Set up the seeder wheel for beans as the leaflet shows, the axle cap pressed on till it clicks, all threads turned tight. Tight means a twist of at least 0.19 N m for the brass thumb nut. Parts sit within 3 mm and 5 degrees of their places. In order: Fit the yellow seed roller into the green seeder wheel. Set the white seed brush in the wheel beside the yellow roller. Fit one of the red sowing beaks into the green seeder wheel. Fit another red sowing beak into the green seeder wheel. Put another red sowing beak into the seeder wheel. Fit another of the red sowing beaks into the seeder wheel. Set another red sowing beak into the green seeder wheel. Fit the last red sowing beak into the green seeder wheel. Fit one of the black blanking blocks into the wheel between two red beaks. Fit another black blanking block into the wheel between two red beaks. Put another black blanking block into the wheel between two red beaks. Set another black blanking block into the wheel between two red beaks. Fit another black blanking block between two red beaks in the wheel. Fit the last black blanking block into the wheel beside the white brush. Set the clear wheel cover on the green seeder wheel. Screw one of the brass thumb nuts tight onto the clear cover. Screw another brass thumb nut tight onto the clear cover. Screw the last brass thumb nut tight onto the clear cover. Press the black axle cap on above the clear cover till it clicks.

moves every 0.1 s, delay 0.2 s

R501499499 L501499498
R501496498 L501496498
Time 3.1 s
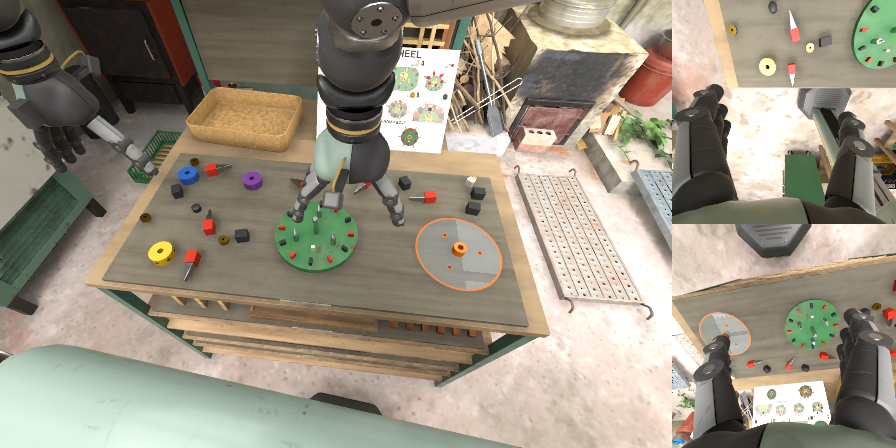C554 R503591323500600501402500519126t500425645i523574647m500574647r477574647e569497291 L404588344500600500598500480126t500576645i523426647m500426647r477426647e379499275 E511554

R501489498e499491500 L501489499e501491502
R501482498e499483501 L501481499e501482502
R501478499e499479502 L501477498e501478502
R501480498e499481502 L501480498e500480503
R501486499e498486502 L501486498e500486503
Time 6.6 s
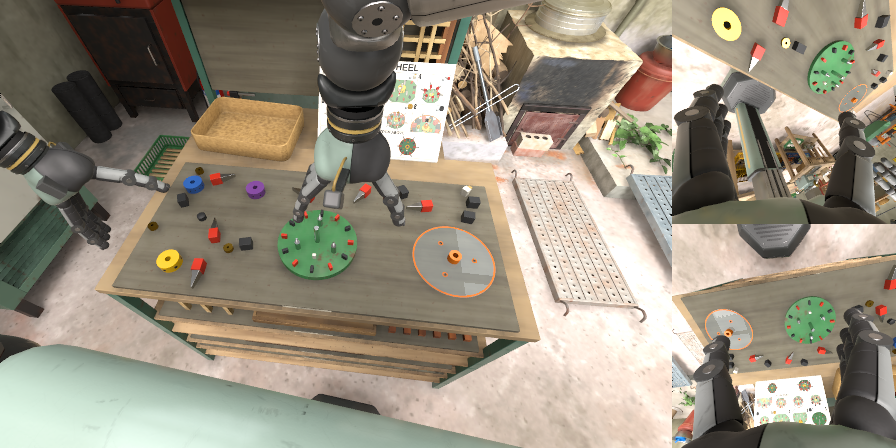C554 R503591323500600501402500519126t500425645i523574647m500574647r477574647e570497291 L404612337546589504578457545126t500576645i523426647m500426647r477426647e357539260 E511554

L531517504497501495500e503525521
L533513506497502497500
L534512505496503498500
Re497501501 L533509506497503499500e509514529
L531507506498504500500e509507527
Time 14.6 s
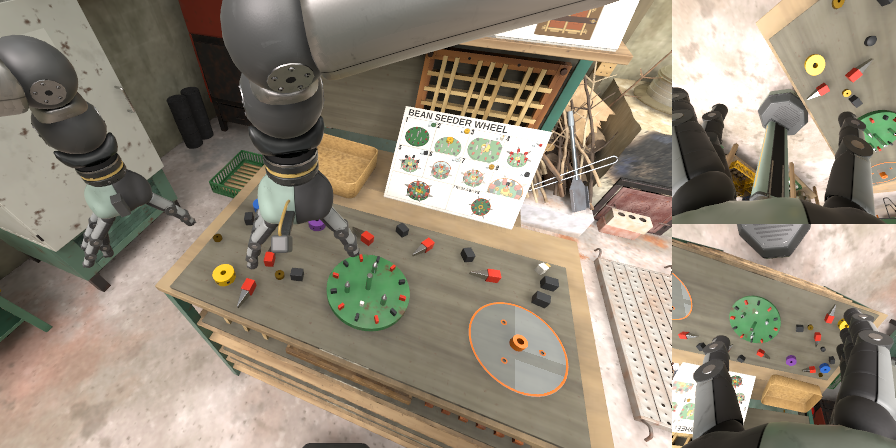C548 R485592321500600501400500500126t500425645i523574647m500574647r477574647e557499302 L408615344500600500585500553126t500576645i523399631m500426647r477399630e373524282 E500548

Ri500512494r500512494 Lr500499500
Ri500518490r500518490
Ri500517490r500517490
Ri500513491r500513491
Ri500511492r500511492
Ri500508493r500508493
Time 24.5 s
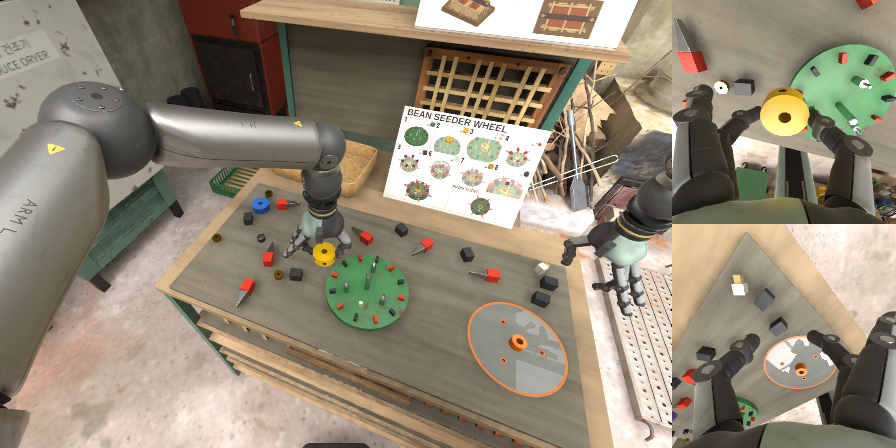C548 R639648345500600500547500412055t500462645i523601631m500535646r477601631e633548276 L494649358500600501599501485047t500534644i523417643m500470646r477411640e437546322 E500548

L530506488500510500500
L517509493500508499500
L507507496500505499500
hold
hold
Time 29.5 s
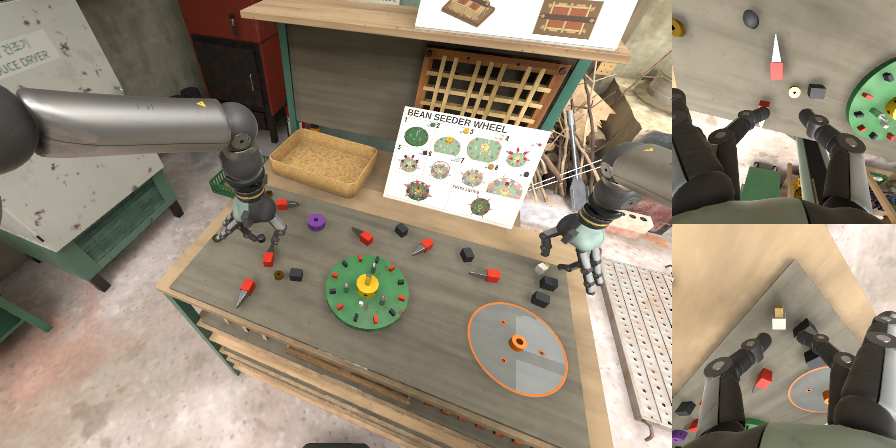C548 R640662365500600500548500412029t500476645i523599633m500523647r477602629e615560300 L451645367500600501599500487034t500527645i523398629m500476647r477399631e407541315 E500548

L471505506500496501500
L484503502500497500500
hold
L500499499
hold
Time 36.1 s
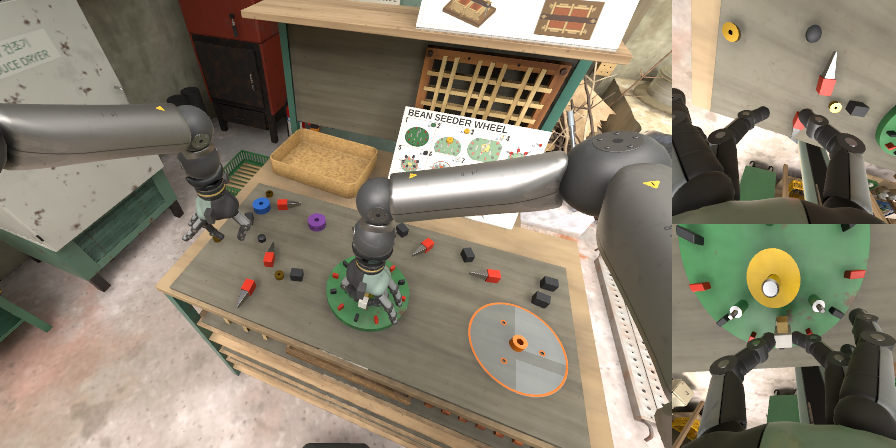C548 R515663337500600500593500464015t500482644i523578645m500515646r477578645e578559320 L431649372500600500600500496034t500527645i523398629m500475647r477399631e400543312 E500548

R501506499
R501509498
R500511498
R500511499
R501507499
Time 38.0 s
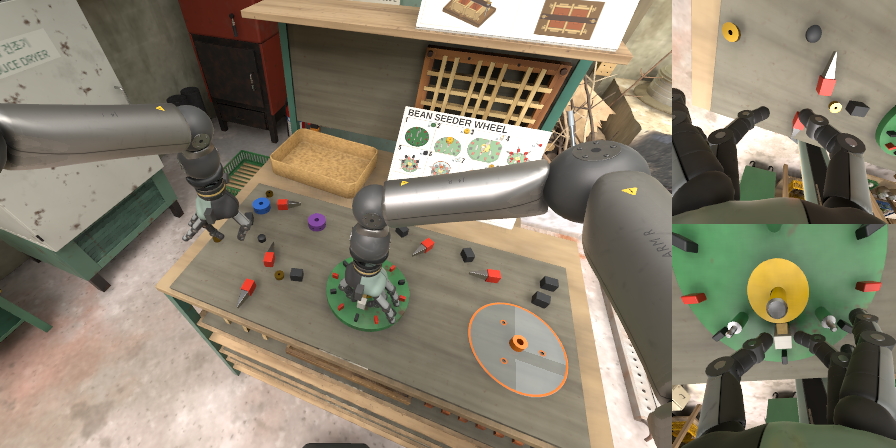C548 R514669339501600500594499465025t500477645i523578645m500520647r477578645e576562320 L432649372500600500600500496034t500527645i523398629m500475647r477399631e400543312 E500548

R503480500t500499500i500513491m500502500r500513491
R511471502500501500500t500496500i500509493m500504500r500511492
R522468505500505500500r500508493
R539472509500516500500i500503497
R553480513500527500500e541482485
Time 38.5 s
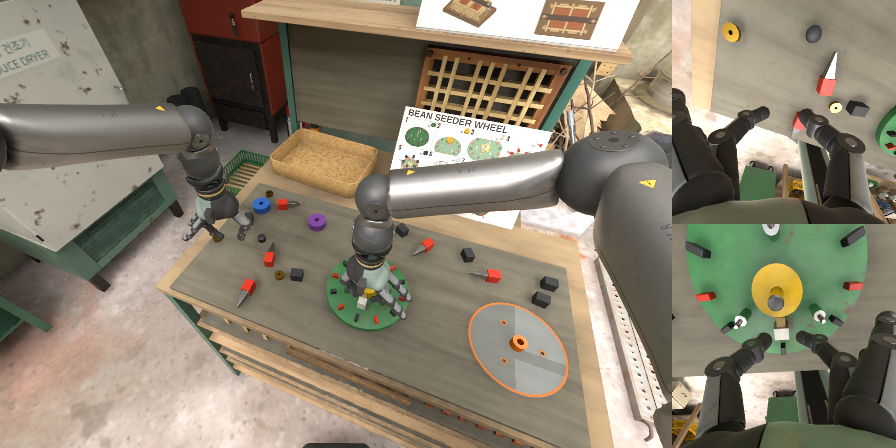C548 R516661340501600501593499464029t500476645i523600632m500522647r477598633e579557320 L432649372500600500600500496034t500527645i523398629m500475647r477399631e401543312 E500548

R561489516500531500500e541483482
R563495517500532500500e538493481
R563500517500531500500e537501480
R562505516500529500500e531505481
R563507517500530500500e526508482
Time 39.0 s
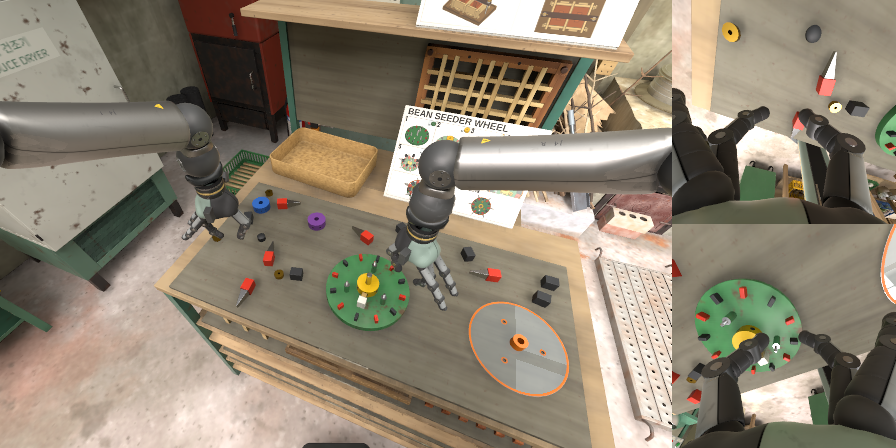C548 R543651348501600501567500426034t500473645i523602629m500525647r477602629e599549311 L431648372500600500600500496034t500527645i523398629m500475647r477399631e400543312 E500548

R561507517500530500500e522509484
R561509516500530500500e516507487
R560511516500530500500
R556511515501528499500
R548510513501523499500
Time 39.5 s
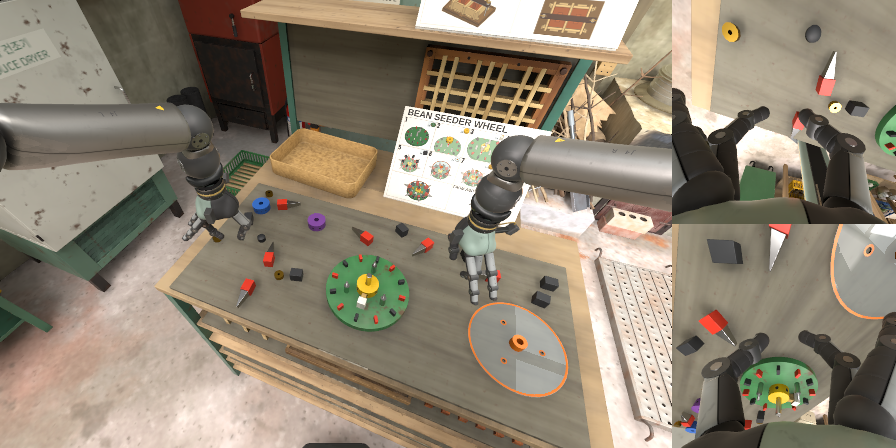C548 R577656357500600500518500402034t500473645i523602629m500525647r477602629e614552301 L431649372500600500600500496034t500527645i523398629m500475647r477399631e400543312 E500548

R537508510500513500500
R526505507500505500500
R513502503
hold
hold
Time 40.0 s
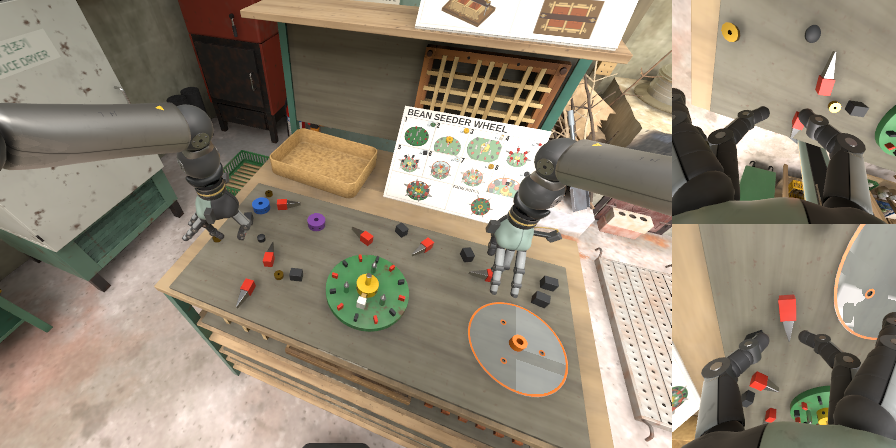C548 R601661364499600500483500401034t500473645i523602629m500525647r477602629e617557299 L431648372500600500600500496034t500527645i523398629m500475647r477399631e400543312 E500548

hold
hold
hold
R498499499
R497499499
hold
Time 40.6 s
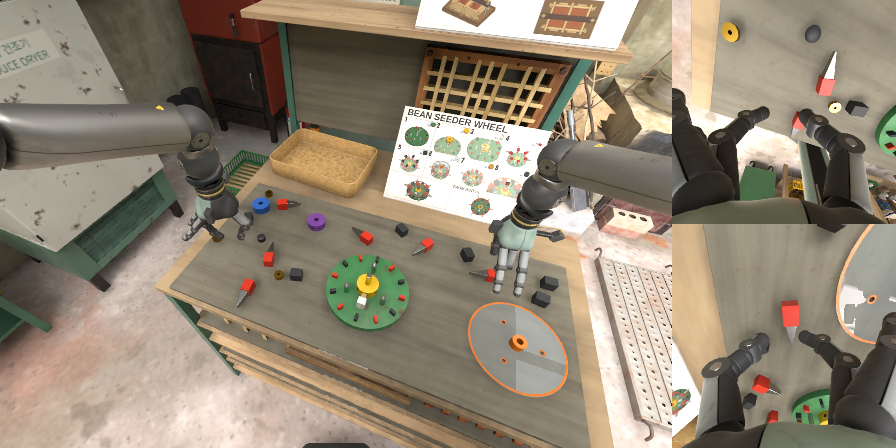C548 R602661364500600500484500401034t500473645i523602629m500525647r477602629e617557299 L431648372500600500600500496034t500527645i523398629m500475647r477399631e400543312 E500548

R499499498
hold
hold
R502509493
R503519488
R503521490
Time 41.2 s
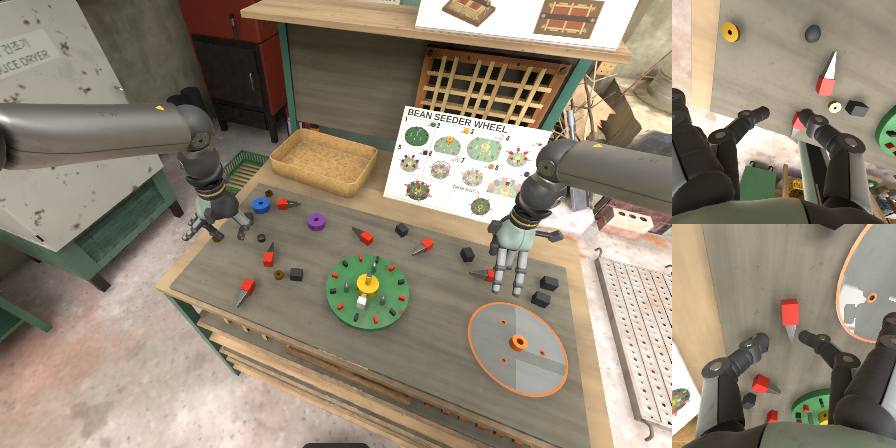C548 R601662364500600500484500401034t500473645i523602629m500525647r477602629e617557299 L431648372500600500600500496034t500527645i523398629m500475647r477399631e400543312 E500548

R501519496t500501500m500498500
R499514499t500505500m500495500
R498509499t500508500m500495500
Rt500504500m500495500
Rt500505500m500495500
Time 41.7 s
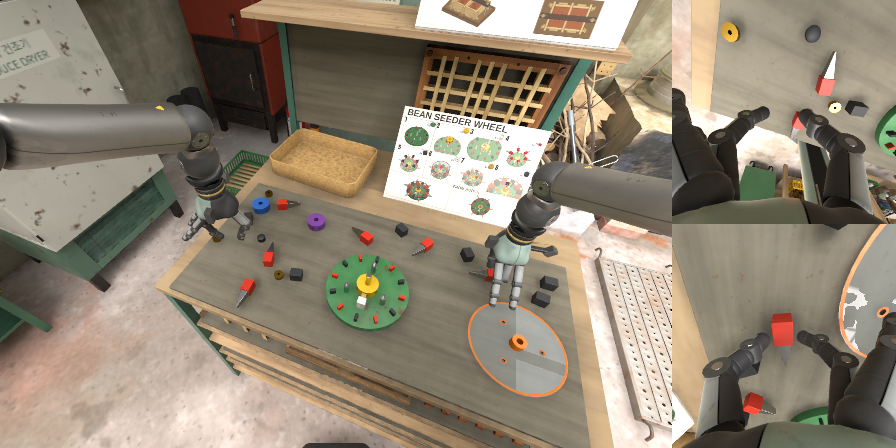C548 R602672361500600500484500401029t500475645i523602629m500522647r477602629e617562298 L431648372500600500600500496034t500527645i523398629m500475647r477399631e400543312 E500548

Rt500501500m500498500
Rt500508497i500497502m500488495r500498502
R500499499t500515494i500494505m500477489r500496504
Rt500518493i500494505m500474488r500494505
Rt500517493i500494505m500476489r500494505
Ri500494505m500476489r500494505
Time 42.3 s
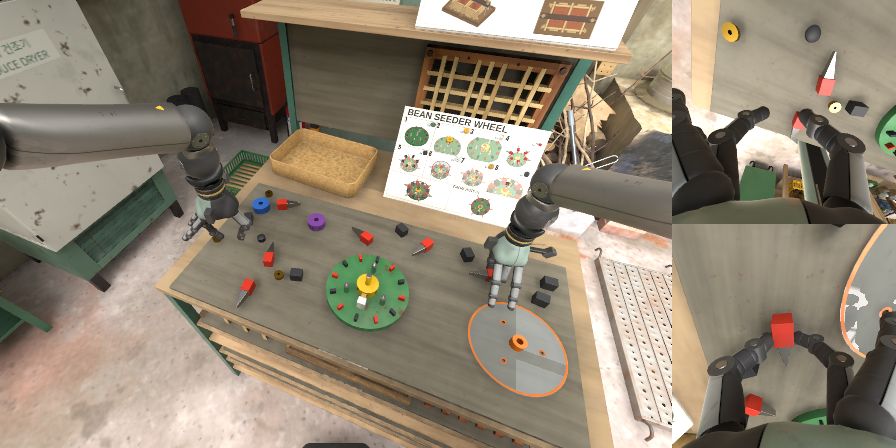C548 R602673361500600500484500401018t500481644i523599632m500517646r477600631e617562298 L431648372500600500600500496034t500527645i523398629m500475647r477399631e400543312 E500548

R499497498500499499500i500493505r500493505
R498491498500496500500t500516494i500493504r500493505
R494484497500491500500i500493504r500494504
R484481492500483500500i500493504m500476490r500494504
R472480487501475500500i500493504
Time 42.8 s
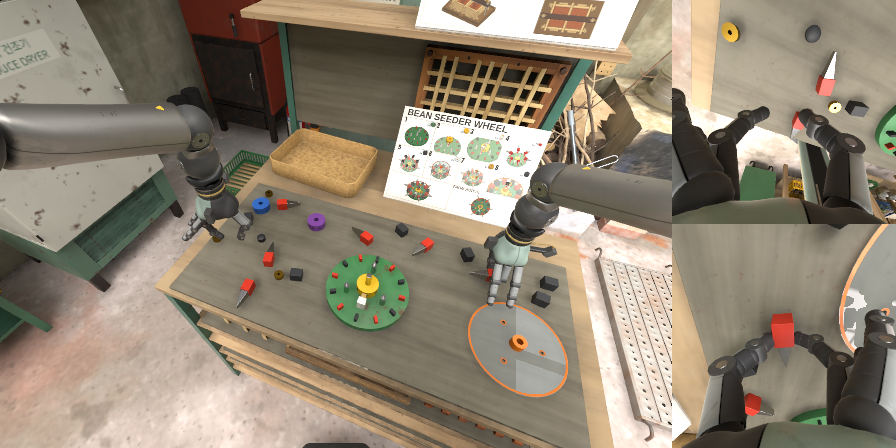C548 R602671361500600500486500401018t500481644i523590639m500517646r477591639e617562298 L431648372500600500600500496034t500527645i523398629m500475647r477399631e400543312 E500548

R459480481500470500500i500493504e498483502
R449480477500467500500
R443481475500466500500t500514494i500496502m500477490
R440483474500466500500m500478490
R440486474499467500500t500514495
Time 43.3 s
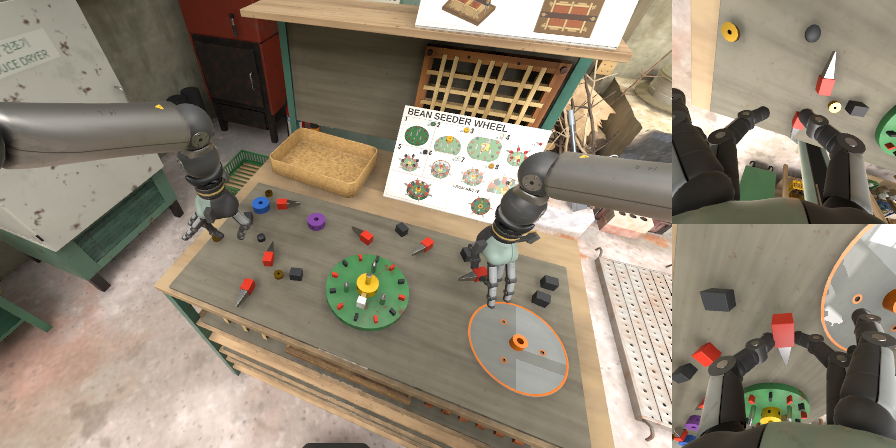C548 R585661354500600501532501405018t500481644i523580644m500517646r477585642e618553297 L431648372500600500600500496034t500527645i523398629m500475647r477399631e400543312 E500548

R442488474499468500500m500478491
R441490474499467501500
R439492473499467501500e466492524
R441496474500466500500
R442501475500465500500t500513495m500479491
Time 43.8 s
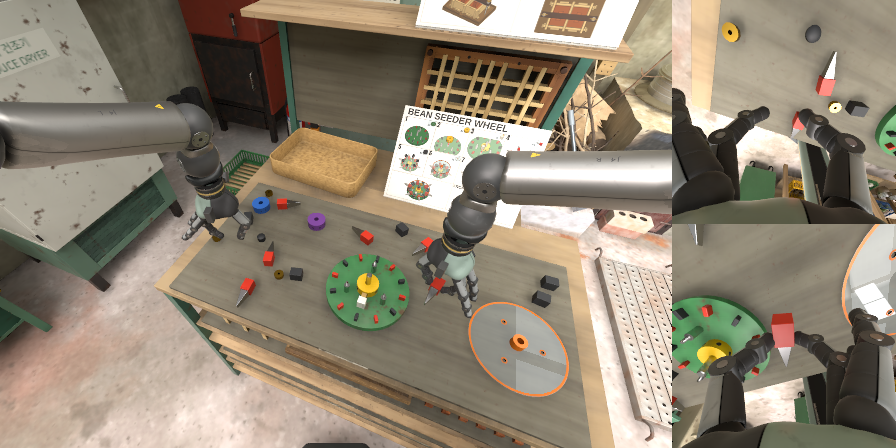C548 R553654340500600500582500442018t500481644i523578645m500517646r477585642e609549305 L431648372500600500600500496034t500527645i523398629m500475647r477399631e400543312 E500548

R450508478499467501500
R461513482499471501500m500480491
R477518488500477501500
R490518494500483501500
R498511497500492501500
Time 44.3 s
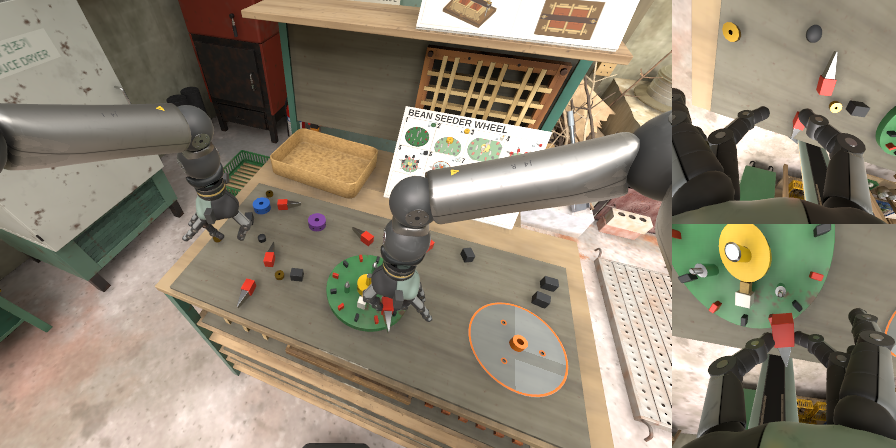C548 R525657328501600499600499500018t500481644i523578645m500517646r477585642e588550317 L432649372500600500600500496034t500527645i523398629m500475647r477399631e401543312 E500548

R500503499
hold
R500499499500500500500
hold
R501500500
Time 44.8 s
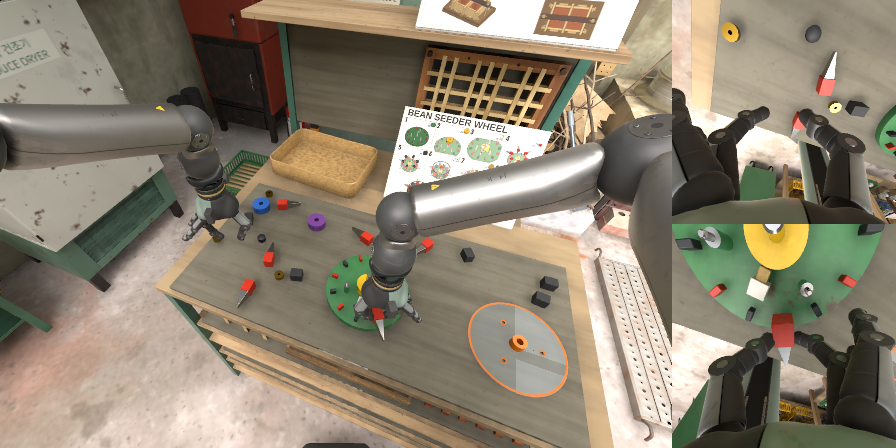C548 R522662327500600500599500516018t500481644i523578645m500517646r477585642e584553318 L431649372500600500600500496034t500527645i523398629m500475647r477399631e400543312 E500548

R501502500
R501506500500501499500
R501510499
R500511498
R500510499
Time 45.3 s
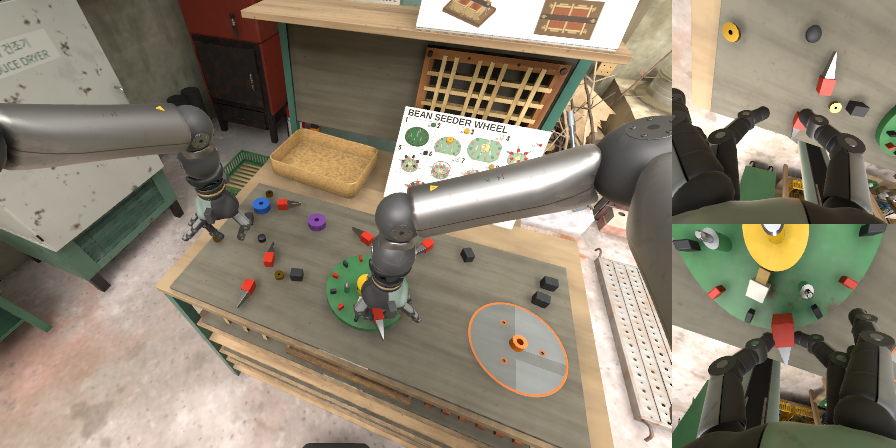C548 R522664327501600499599499516018t500481644i523578645m500517646r477585642e584553318 L431649372500600500600500496034t500527645i523398629m500475647r477399631e400543312 E500548

R500506499
R501502499
hold
hold
Rt500507498m500489497 L507504500
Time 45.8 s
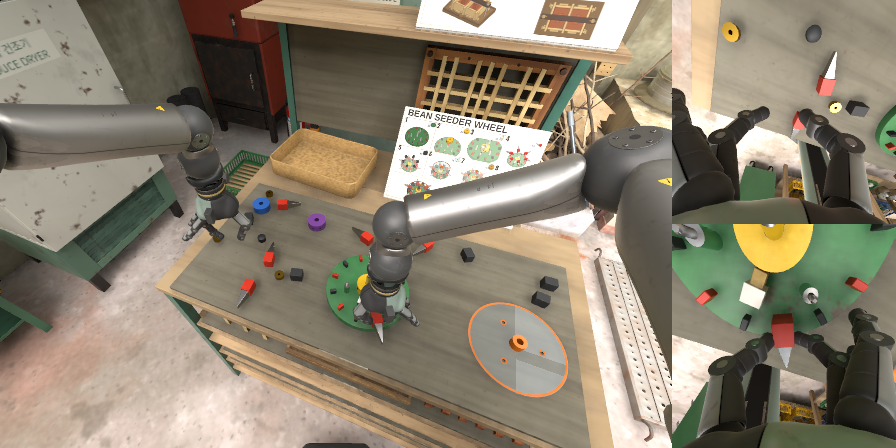C548 R522668327501600499599499515018t500481644i523578645m500517646r477585642e583556319 L431649372500600500600500496034t500527645i523398629m500475647r477399631e400543312 E500548

R500499499t500501500m500499500 L514508500
Rt500499500m500501500 L521513500
R501499499 L526516501
Rt500499499m500500499 L530519502
Rt500499500m500501500 L530519501
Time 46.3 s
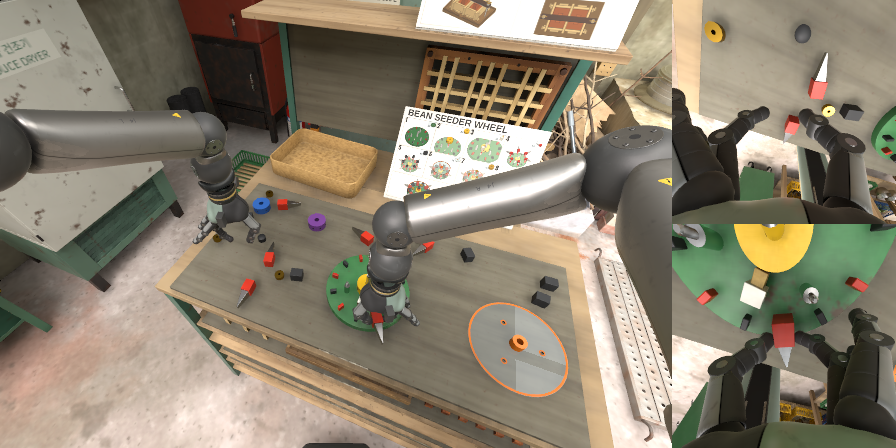C548 R522668327501600499599499515022t500480645i523578645m500519647r477585642e583556319 L438653372500600500600500496034t500527645i523398629m500475647r477399631e404546314 E500548

Rt500497500m500503500 L525516500
Rt500497500 L519512500
Rt500497500m500502500 L511506500
Ri500510495m500501500r500507495 L503501499
Ri500514492m500501500r500509494
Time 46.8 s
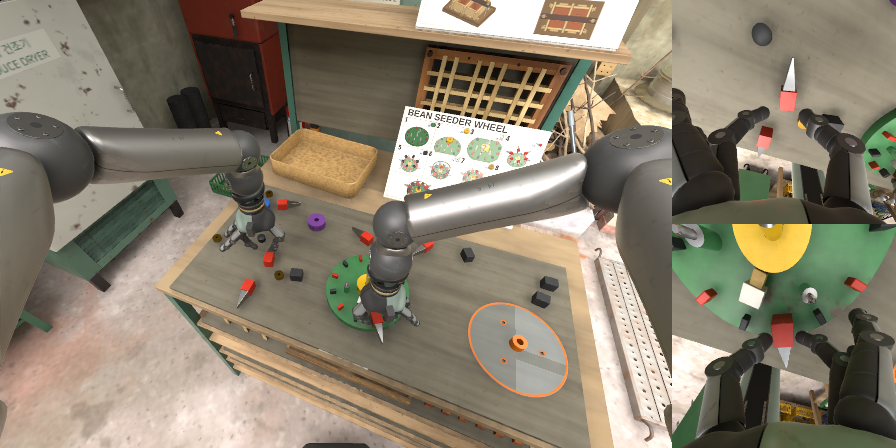C548 R522668327501600499599499515028t500476644i523578645m500522646r477585642e583556319 L451662373500600500600500496034t500527645i523398629m500475647r477399631e415553319 E500548

R500498499i500514492m500501500r500510493
R500491499500502500500i500513491m500501500r500510492e500493500
R503483500500506500500t500498500i500511491m500502500r500509493e504488499 Le503501501
R513478504500516500500i500508493m500502500r500507494e516486495
R526477510500527500500
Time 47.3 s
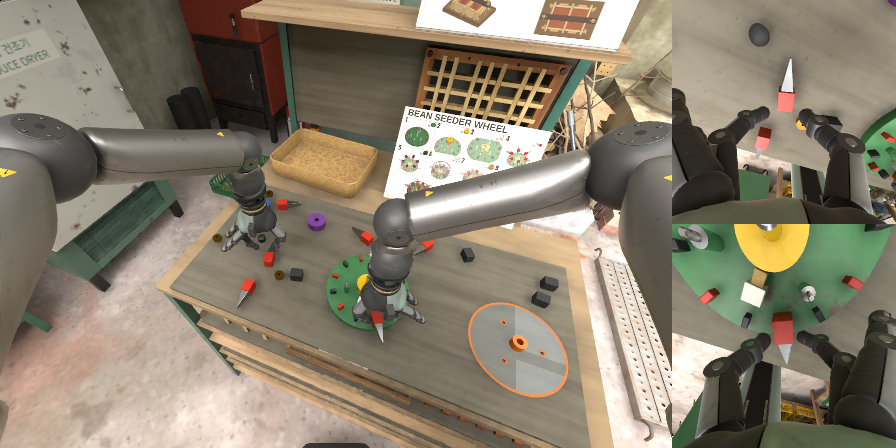C548 R523664327501600499599499511031t500475645i523597634m500523646r477599633e584553318 L451662373500600500600500496034t500527645i523398629m500475647r477399631e415553319 E500548

R540479516501534500500i500503498
R550483519500537500500r500503497
R556485522500537500500
R557488523500536500500
R555490522500534500500
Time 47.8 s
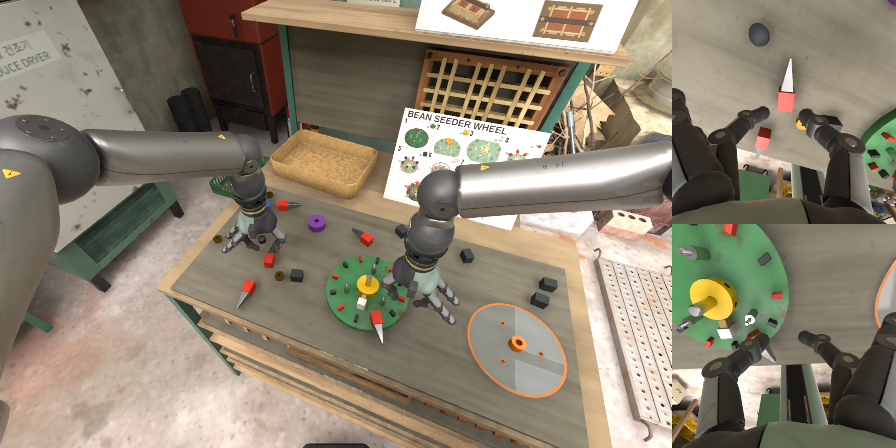C548 R541656335500600499591500459033t500474645i523603629m500525646r477600632e599550312 L451664373500600500600500496034t500527645i523398629m500475647r477399631e416554319 E500548

R556491523501533499500
R556492523501533499500
R555493522500533499500
R556493522500535500500e511498488
R555494523500535500500e507500492
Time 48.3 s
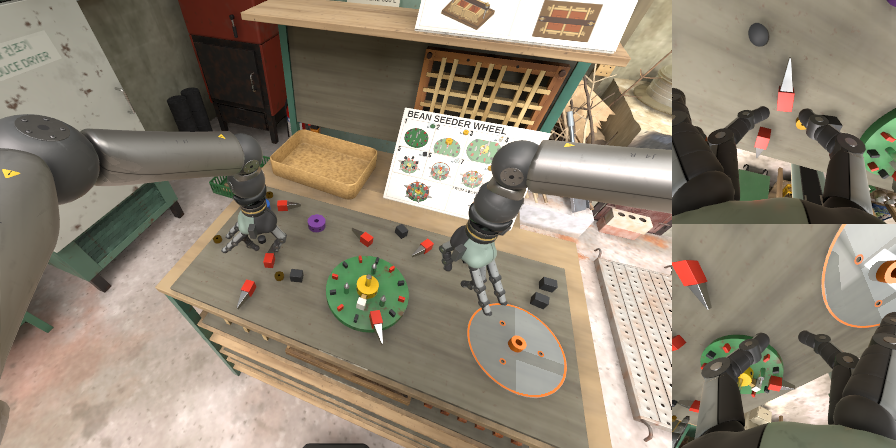C548 R572651348500600500548500412033t500474645i523603629m500525646r477601631e616550299 L451663374500600500600500496034t500527645i523398629m500475647r477399631e415553319 E500548

R549494520500532499500
R541495517501530499500
R530497512501528499500
R521497508500524499500
R510498503500515499500
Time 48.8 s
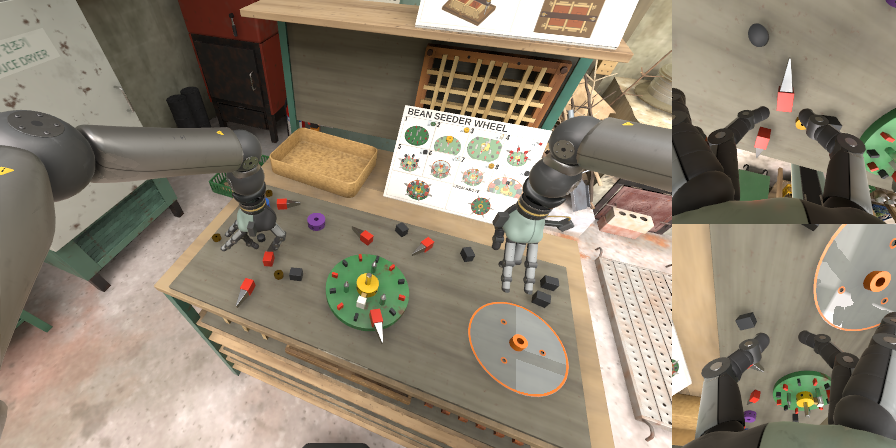C548 R598647359499600500489500401033t500474645i523602629m500525646r477601631e621549293 L451661373500600500600500496034t500527645i523398629m500475647r477399631e415552319 E500548

R502499500
hold
hold
L500510500500502500500
L501521502500503500500
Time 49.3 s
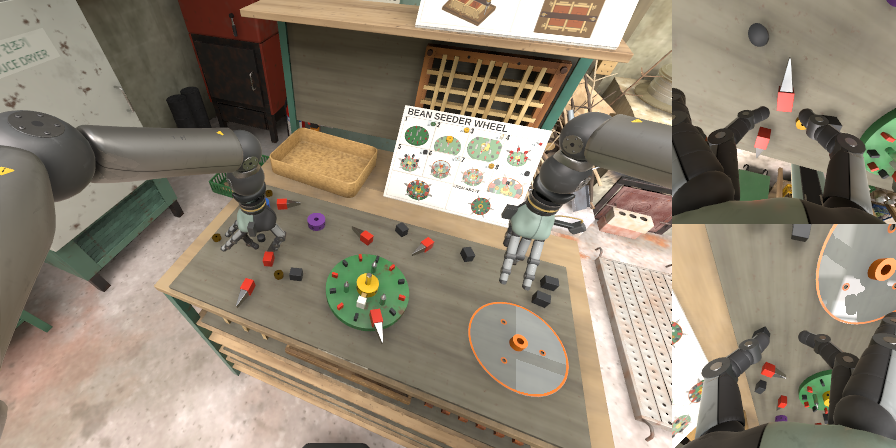C548 R602647361500600500471500404033t500474645i523602629m500525646r477601631e621550294 L451662373500600500600500496034t500527645i523398629m500475647r477399631e415552319 E500548

L500523501
L500517500501501500500t500498500m500502500r500498498
L499512498t500494500m500505500
L499507498m500505500
L499503499t500494500m500505500
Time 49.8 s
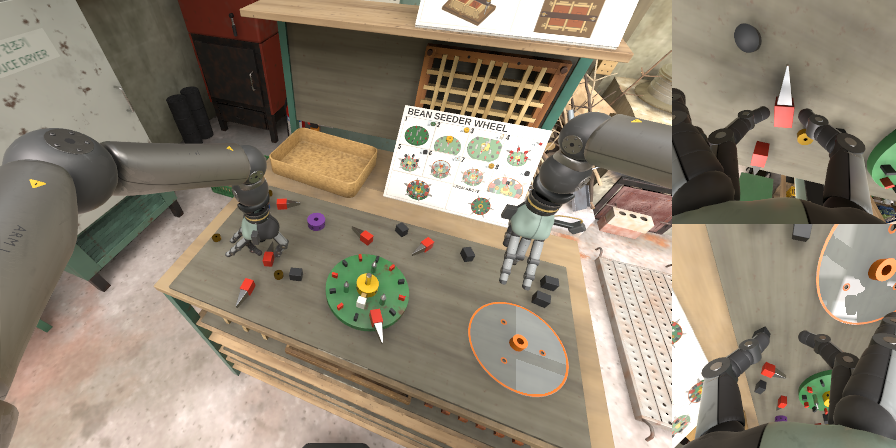C548 R602647361500600500471500404033t500474645i523602629m500525646r477601631e621550293 L451671374500600500600500493030t500525645i523398629m500477647r477399631e418559319 E500548

L499501499t500494500m500505500
Lt500494498i500501501m500509497r500499499
Lt500489496i500504503m500517493r500501501
Lt500486494i500506505m500522490r500505504
Lt500488495i500506505m500519492r500507505
Lt500488495i500506505m500519492r500507505
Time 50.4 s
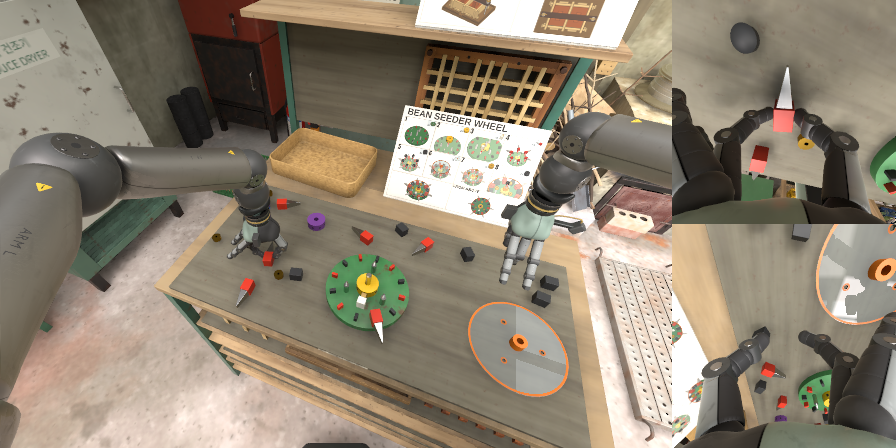C548 R602647361500600500471500404033t500474645i523602629m500525646r477601631e621550294 L451672374500600500600500493019t500519645i523399630m500482646r477401632e418559320 E500548

Li500507505r500507505
L499498498i500507504m500520492r500507504
L500491498500496500500t500488495i500507504r500507504
L504484497500491500500i500507504r500505503
L515480494500483499500i500506503r500506503
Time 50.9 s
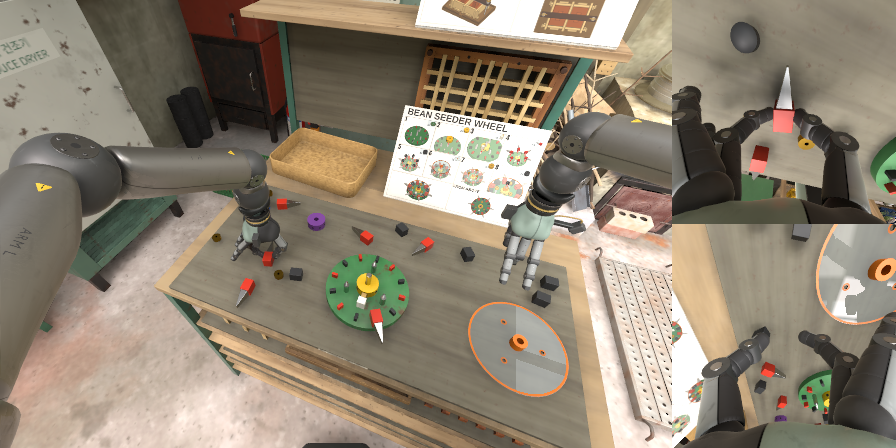C548 R602647361500600500471500404033t500474645i523602629m500525646r477601631e621550293 L451672374500600500600500493018t500519644i523409638m500483646r477411640e418559320 E500548

L527480489500474499500i500505503
L541481483500467500500t500487495i500504503
L553483479500463500500i500504502m500521492r500504502
L559486477500461500500i500505503
L558489477500461500500e535502504
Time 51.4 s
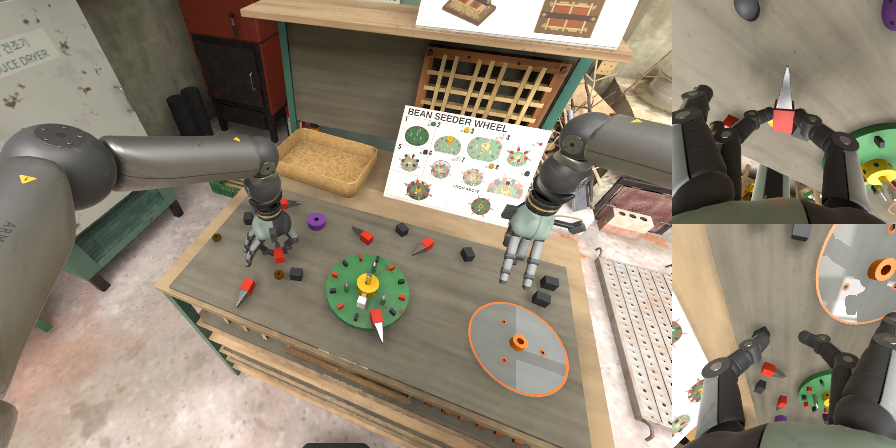C548 R602647361500600500471500404033t500474645i523602629m500525646r477601631e622550294 L463663370500600500595500531018t500519644i523417642m500483646r477419644e419557320 E500548

L553495478500463500500e538502504
L544499483501466500500t500488496m500520492e534502501
L528507488500472499500e526503501
L515511493500479499500m500519493
L506508496500489499500t500488496m500518493
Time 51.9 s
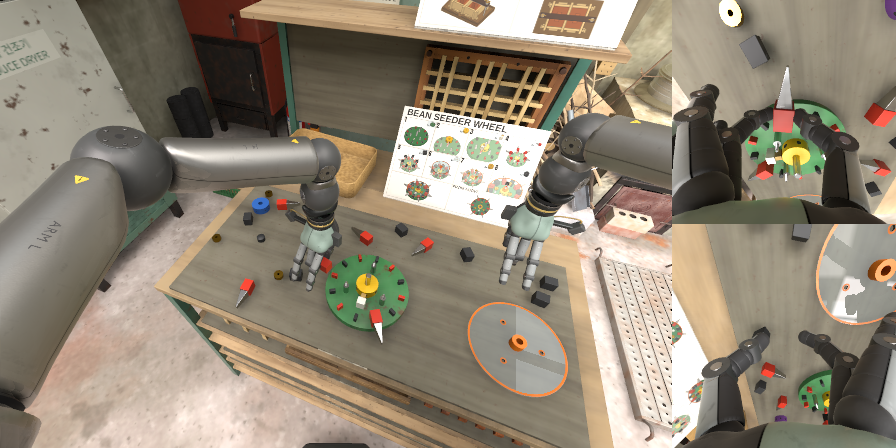C548 R602647361500600500471500404033t500474645i523602629m500525646r477601631e621550294 L491659359499600500554501584018t500519644i523422645m500483646r477422645e435559322 E500548

Lt500489496
hold
Lm500517493
hold
L498499500
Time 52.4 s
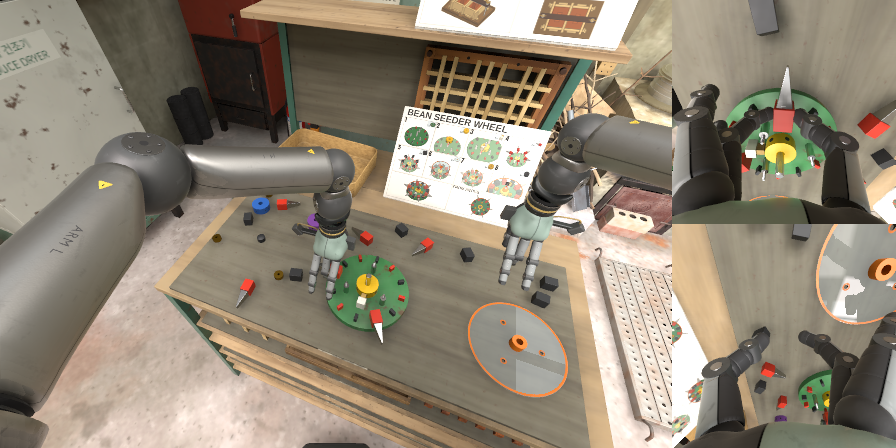C548 R602648361500600500471500404033t500474645i523602629m500525646r477601631e621550294 L496663358500600499537501593019t500519645i523422645m500483646r477422645e439561322 E500548

L497500500500500501500
L497504500
L499509499
L499511499
L499510499
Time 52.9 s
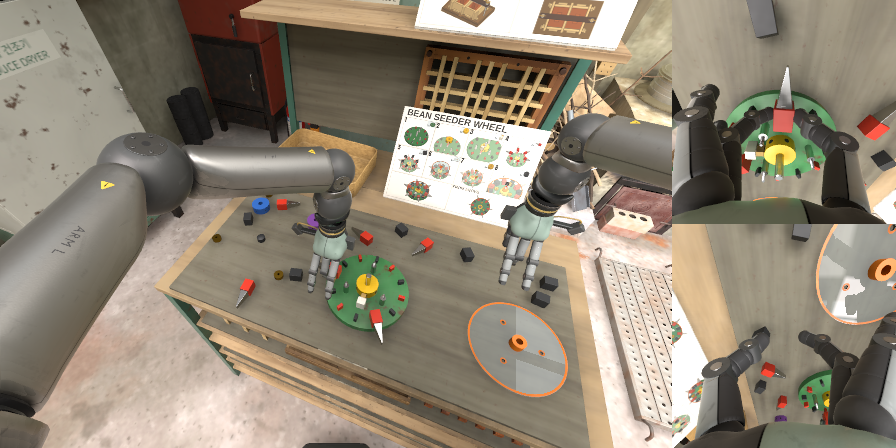C548 R602648361500600500471500404033t500474645i523602629m500525646r477601631e621550294 L495664358499600499537501593019t500519645i523422645m500483646r477422645e440562322 E500548

L499506499
hold
hold
L498500499t500492497m500513495
Lt500497499m500505499
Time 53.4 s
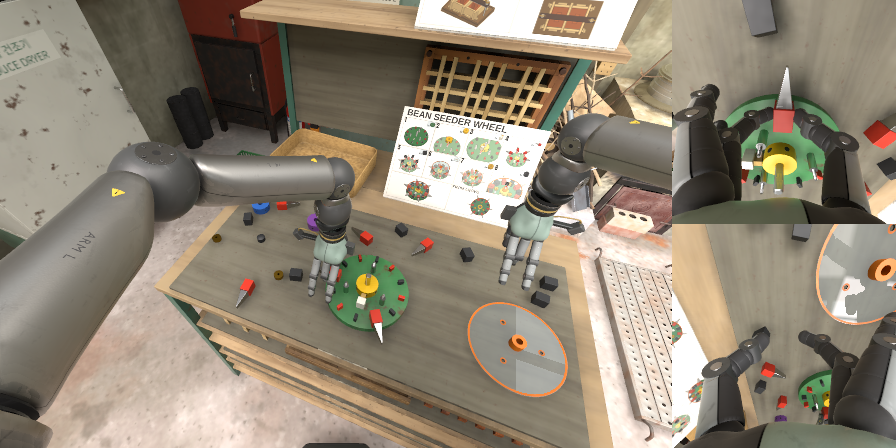C548 R602648361500600500471500404033t500474645i523602629m500525646r477601631e621550294 L496668358499600499537501593019t500519645i523422645m500483646r477422645e441564322 E500548

Lt500501500m500499500
hold
Lt500501500
Lt500501500m500499500
Lt500503500m500497500
Lt500505500m500496500
Lt500504500i500495498r500495498
Lt500502500i500486492r500486492
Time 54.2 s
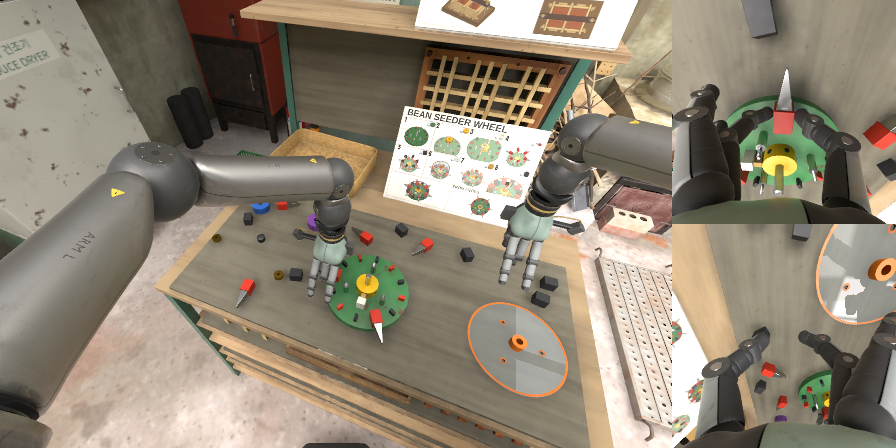C548 R602648361500600500471500404033t500474645i523602629m500525646r477601631e621550294 L495668358499600499537501593024t500521645i523422645m500480647r477422645e441564322 E500548

L499498499500499500500i500486492r500486492
L499491499500498500500i500487492r500487491
L497484498500495500500t500502500i500489491m500499500r500488491
L487483496500484499500i500492493r500490492
L473486494500471499500i500493494m500499500e473493501
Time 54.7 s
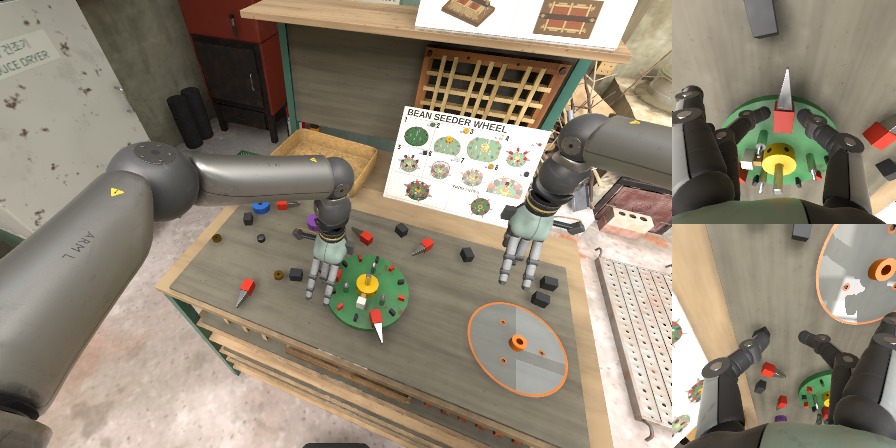C548 R602648361500600500471500404033t500474645i523602629m500525646r477601631e621550294 L495667358499600499536501593031t500525645i523407637m500476647r477408637e441563322 E500548

L458491492500463499500m500499500e460493498
L447494490500460500500e450498493
L442498488500459500500e447502489
L441499488500459500500
L443500488501459500500
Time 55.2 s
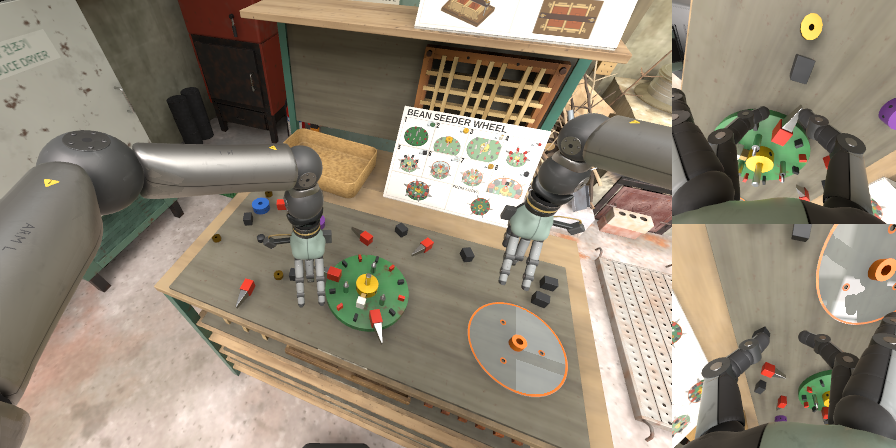C548 R602647361500600500471500404033t500474645i523602629m500525646r477601631e621550294 L479660355500600499484501599034t500527645i523397629m500475647r477398630e422559320 E500548

L443502488500459500500
L451501491500464500500
L457502491500467500500
L469502493501470500500
L479501495500475500500
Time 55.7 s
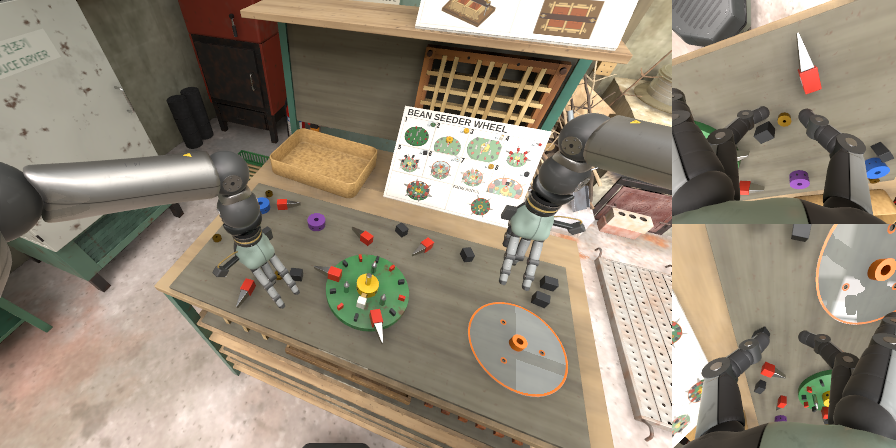C548 R602647361500600500471500404033t500474645i523602629m500525646r477601631e621550294 L450661350500600500421500562034t500527645i523397629m500475647r477398630e395562310 E500548

L489500497500485500500
hold
hold
hold
L501509502
